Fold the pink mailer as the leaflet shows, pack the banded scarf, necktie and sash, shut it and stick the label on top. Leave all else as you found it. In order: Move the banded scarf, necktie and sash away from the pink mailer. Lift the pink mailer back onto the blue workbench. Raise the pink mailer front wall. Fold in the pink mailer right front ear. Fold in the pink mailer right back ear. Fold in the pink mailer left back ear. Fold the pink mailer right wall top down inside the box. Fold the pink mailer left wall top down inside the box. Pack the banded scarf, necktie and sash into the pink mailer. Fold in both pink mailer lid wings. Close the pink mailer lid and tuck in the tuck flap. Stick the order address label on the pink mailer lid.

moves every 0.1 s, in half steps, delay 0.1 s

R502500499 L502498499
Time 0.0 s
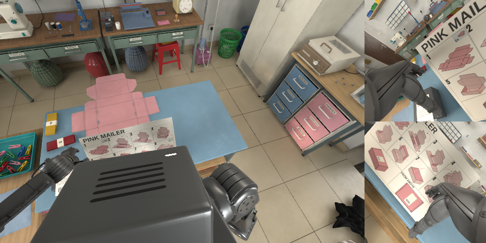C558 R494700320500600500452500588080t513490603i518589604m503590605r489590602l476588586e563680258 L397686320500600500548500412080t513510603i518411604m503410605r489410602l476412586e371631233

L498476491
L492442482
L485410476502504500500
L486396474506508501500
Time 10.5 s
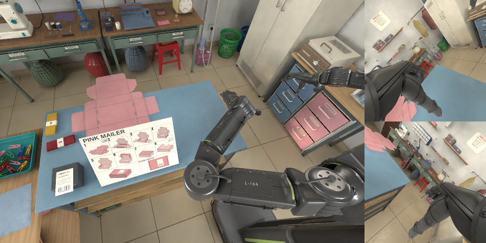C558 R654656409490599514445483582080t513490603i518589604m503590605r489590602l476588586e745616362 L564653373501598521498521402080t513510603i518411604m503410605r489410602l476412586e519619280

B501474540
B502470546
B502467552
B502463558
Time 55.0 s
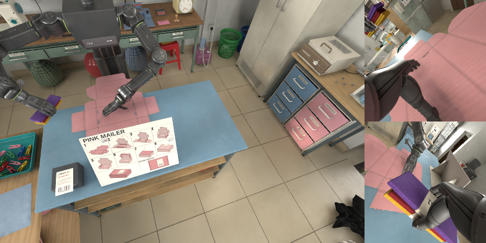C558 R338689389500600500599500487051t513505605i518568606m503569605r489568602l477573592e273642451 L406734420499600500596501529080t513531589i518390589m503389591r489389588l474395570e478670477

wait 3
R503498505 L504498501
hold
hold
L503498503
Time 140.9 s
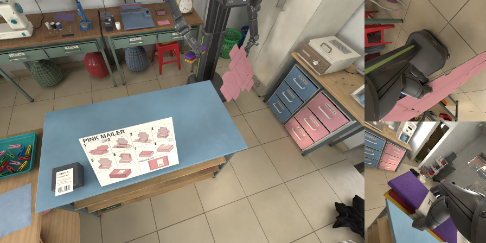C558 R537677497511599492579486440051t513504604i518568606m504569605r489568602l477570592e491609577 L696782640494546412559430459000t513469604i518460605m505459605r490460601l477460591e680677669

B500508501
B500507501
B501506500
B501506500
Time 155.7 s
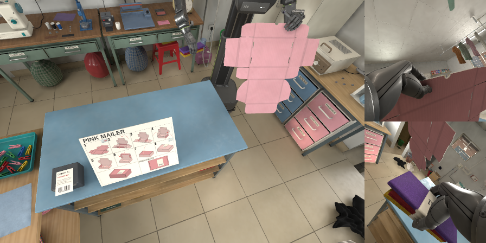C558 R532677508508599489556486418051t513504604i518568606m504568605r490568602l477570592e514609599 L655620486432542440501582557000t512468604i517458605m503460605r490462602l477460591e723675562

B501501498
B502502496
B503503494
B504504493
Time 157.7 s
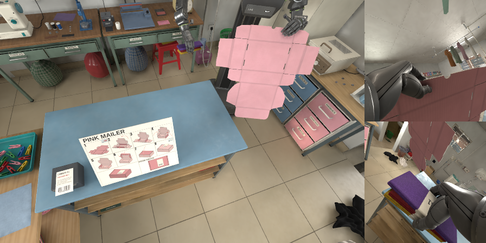C558 R528677513506599488543486411051t513504604i518568606m504568605r490568602l477570592e524609606 L647620474424542451509582556000t512468604i517458605m503460605r490462602l477460591e725675538

hold
B501501498
hold
B501501498
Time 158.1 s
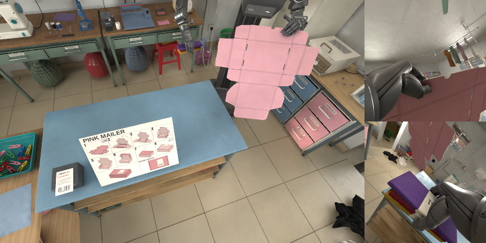C558 R527677513506599488542486410051t513504604i518568606m504568605r490568602l477570592e524609606 L646620473423542451510582556000t512468604i517458605m503460605r490462602l477460591e725675537

B502502496
Lt499465479i497528482r500502499 B503503494
B504504492
B505505491
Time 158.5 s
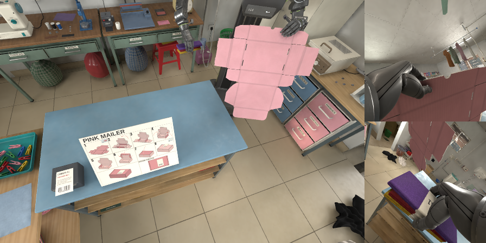C558 R527677514506599488541486410051t513504604i518568606m504568605r490568602l477570592e525609607 L645620472423542452510582556000t512468604i517458605m503460605r490462602l477460591e725675536

B506506489
B507506488
B507506487
B507507487
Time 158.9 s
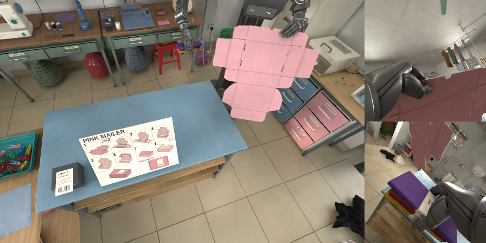C558 R526677515505599487538486409051t513504604i518568606m504568605r490568602l477570592e527609608 L643620470421542455512582555000t512468604i517458605m503460605r489462602l477460591e724675531

B508508486
B508508486
B508507486
B508507486
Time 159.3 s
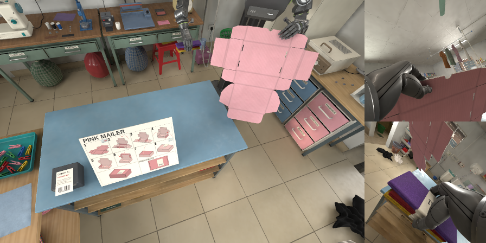C558 R526677517505599487534486407051t513504604i518568606m504568605r490568602l477570592e530609610 L640620467420542458514582555000t512468604i517458605m503460605r489462602l477460591e724675524

B508507486
B507507487
B506506488
B505506490
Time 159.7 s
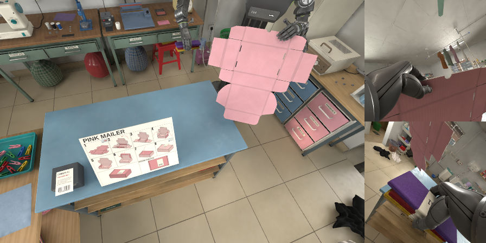C558 R524677518504599487531486406051t513504604i518568606m504568605r490568602l477570592e533609611 L637620464418542461517582554000t512468604i517458605m503460605r489462602l477460591e723675518

B505505491
B504504493
B503502495
B502502497
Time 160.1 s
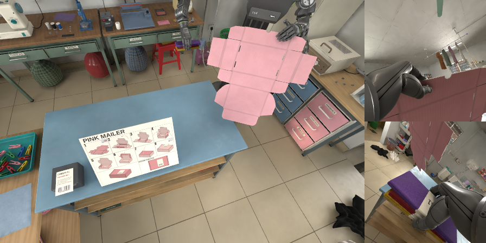C558 R524677519504599487528486405051t513504604i518568606m504568605r490568602l477570592e535609612 L636620462417542463518582554000t512468604i517458605m503460605r489462602l477460591e723675513

hold
B500501498
B501501497
B502502496
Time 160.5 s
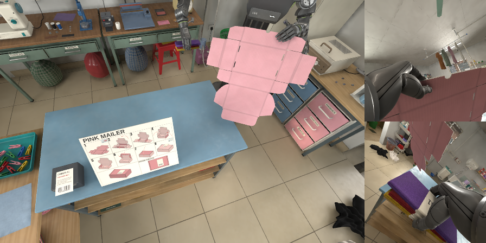C558 R524677520504599487528486405051t513504604i518568606m504568605r490568602l477570592e535609612 L635620462417542464518582554000t512468604i517458605m503460605r489462602l477460591e723675513

B503503495
B504504493
B505505490
B506506489
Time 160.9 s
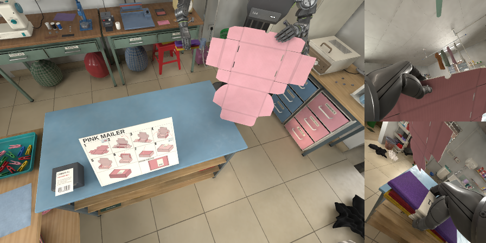C558 R524677520504599487526486404051t513504604i518568606m504568605r490568602l477570592e537609612 L634620460416542465519582553000t512468604i517458605m503460605r489462602l477460591e722675510

B507506488
B507506487
B507507486
B508508486
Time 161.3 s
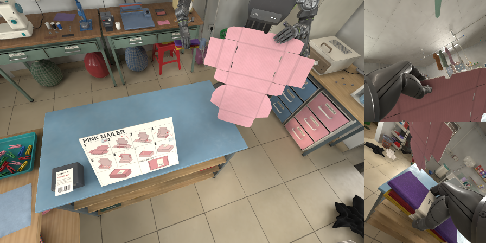C558 R523677522503599487523486404051t513504604i518568606m504568605r490568602l477570592e539609613 L631620458415542468521582553000t512468604i517458605m503460605r489462602l477460591e721675505

Lt498465479i497528482m502508496r501503498 B508508486
B508507486
Lm502509495 B508507486
B508507486
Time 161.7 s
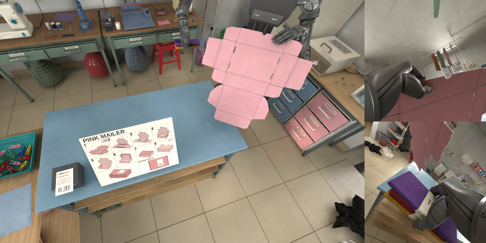C558 R522677524503599487518486403051t513504604i518568606m504568605r490568602l477570592e543609615 L627620455414542472524582552000t512468604i517458605m502460605r489462602l477460591e719675497

B507507487
Lm500506497 B506506489
Lm499504498 B505505490
B505505491
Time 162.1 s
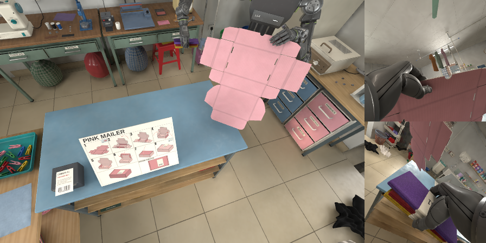C558 R522677525502599486515486402051t513504604i518568606m504568605r490568602l477570592e545609615 L624620453413542475525582551000t512468604i517458605m504460605r489461602l477460591e718675493

Lm501507496 B504504493
Lm501509495 B503503495
Lm500507496 B502502496
Lt499465479m498503498
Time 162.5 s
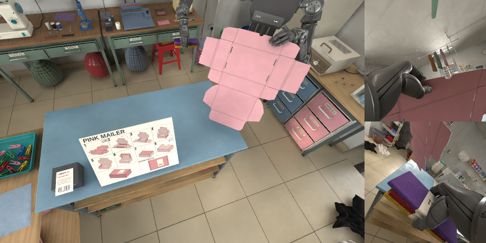C558 R522677526502599486513486402051t513504604i518568606m504568605r490568602l477570592e547609616 L623620452412542477526582550000t512468604i517459605m506460605r489461602l477460591e717675490

Lm499505498r501504498
Lm501508496 B501501498
B502502496
B503503494
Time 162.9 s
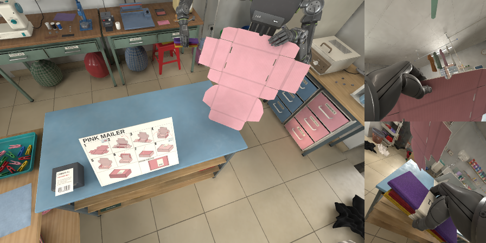C558 R522677526502599486513486402051t513504604i518568606m504568605r490568602l477570592e547609616 L622620452412542477526582550000t512468604i517458605m504460606r489461602l477460591e717675489

Lm500506497r502505498 B504504493
B505505491
B506506489
B507506488
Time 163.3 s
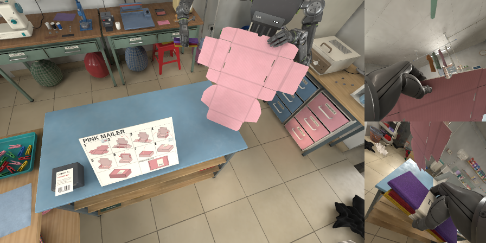C558 R521677527502599486511486402051t513504604i518568606m504568605r490568602l477570592e549609616 L620620450412542479528582550000t512468604i517458605m505460606r490461603l477460591e716675486

B507507487
B507507486
B508508486
B508508486
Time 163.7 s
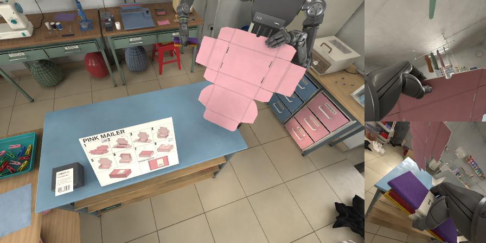C558 R521677529501599486506486401051t513504604i518568606m504568605r490568602l477570592e553609617 L617620448411542483530582548000t512468604i517458605m505460606r490461603l477460591e713675478

B508507486
Lt500466480r501504498 B508507486
B507507486
B507507487
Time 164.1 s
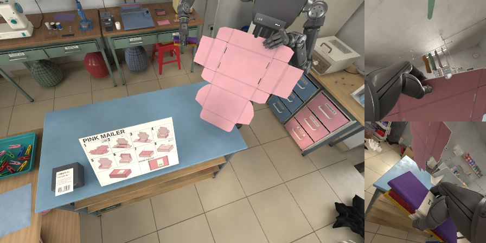C558 R521677530500599486503486401051t513504604i518568606m504568605r490568602l477570592e555609617 L613620446410542486531582547000t512468604i517459605m505460606r490461603l477460591e711675474

B506506488
B506505490
B505505491
B504504493
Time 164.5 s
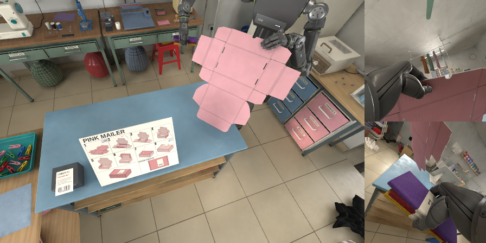C558 R521677532500599486499486401051t513504604i518568606m504568605r490568602l477570592e558609618 L610620445410542489533582546000t512468604i517459605m505460606r490461603l477460591e709675469

B503503494
B502502496
hold
hold
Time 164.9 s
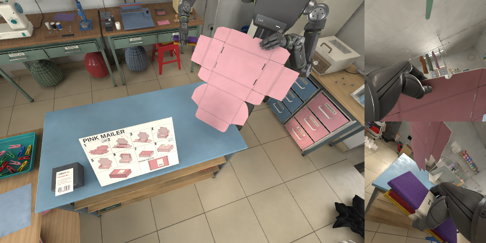C558 R520677533500599486498486401051t513504604i518568606m504568605r490568602l477570592e559609618 L609620444410542491534582546000t512468604i517459605m505460606r490461603l477460591e708675466

B501501498
B502502496
B503503494
B504504493
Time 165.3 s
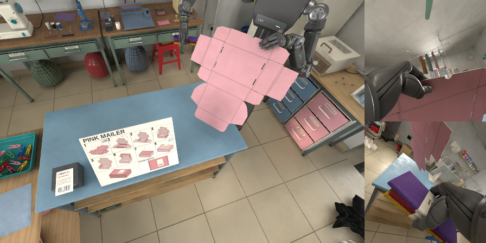C558 R520677533500599486497486401051t513504604i518568606m504568605r490568602l477570592e560609618 L608620444410542491534582545000t512468604i517459605m505460606r490461603l477460591e707675466

Lt501466480m499507496 B505505491
B506506489
B507506488
B507507487
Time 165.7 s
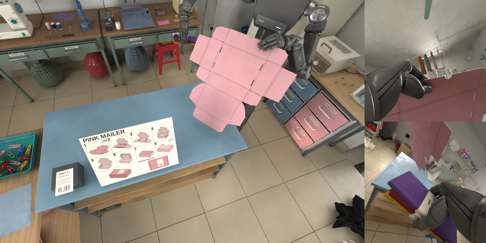C558 R520677535499599486494486401051t513504604i518568606m504568605r490568602l477570592e562609618 L605620442409542494535582544000t513468604i517458605m504460606r490461603l477460591e705675461

Lm500508495 B507507486
B508507486
B508507486
Lm503509494 B508508486
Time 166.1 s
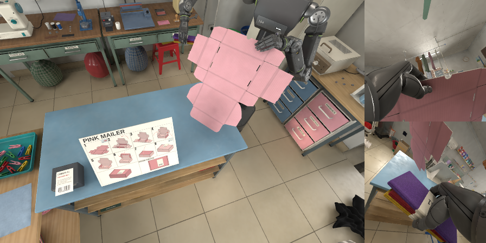C558 R520677537499599486490486401051t513504604i518568606m504568605r490568602l477570592e566609618 L601620441409542498537582543000t513468604i517459605m502460605r490462602l477460591e701675455

B508508486
B508507486
B507506487
B506506489
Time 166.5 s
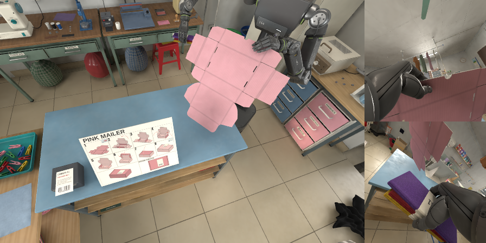C558 R520677538498599486487486402051t513504604i518568606m504568605r490568602l477570592e568609618 L598620440409542501539582541000t513468604i517459605m502461605r490462602l477460591e699675451

B505506490
B504505491
B504504493
B503503495
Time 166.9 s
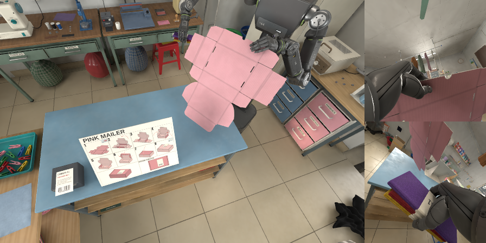C558 R520677539498599486484486402051t513504604i518568606m504568605r490568602l477570592e571609618 L595620439409542504540582540000t513468604i517459605m502461605r490462602l477460591e696675447

B502502497
hold
B501500499
B501501497
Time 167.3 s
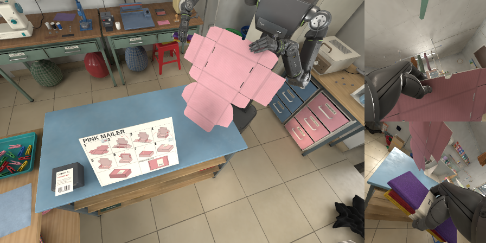C558 R520677539498599487483486402051t513504604i518568606m504568605r490568602l477570592e572609617 L594620438409542504540582540000t513468604i517459605m502461605r490462602l477460591e695675445

B502502495
B503503494
B505504493
B505505491
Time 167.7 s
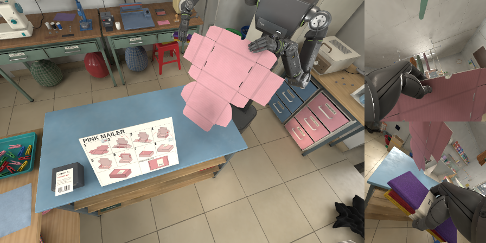C558 R520677540497599486481486403051t513504604i518568606m504568605r490568602l477570592e573609617 L593620438409542506541582539000t513468604i517459605m502461605r490462602l477460591e694675443

B506506489
B506506488
B507507487
B507507487
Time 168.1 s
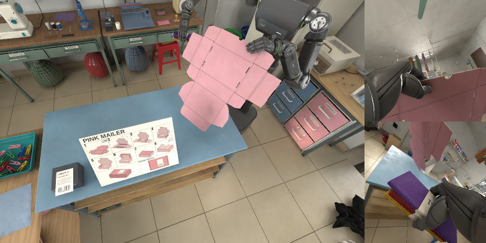C558 R520677542497599487479486403051t513504604i518568606m504568605r490568602l477570592e575609617 L590620437410542508542582538000t513468604i517459605m502461605r490462602l477460591e691675440

B508507486
B508507486
B508508485
B508508486
